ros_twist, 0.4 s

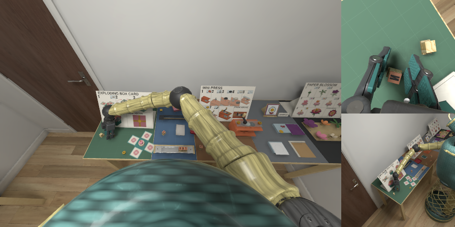R 533 479 39, -24 32 -92, 79 61 0, 37. Base. Camera 126 1 820, 62 1 -78, 2 -100 0

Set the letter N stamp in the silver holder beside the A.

twist: {linear: {x: 0.001, y: 0.000, z: -0.001}, angular: {x: 0.00, y: 0.00, z: 0.00}}
gripper: {position: 0.016}
cmd_vel: {linear: {x: 0.000, y: 0.000}, angular: {z: 0.000}}
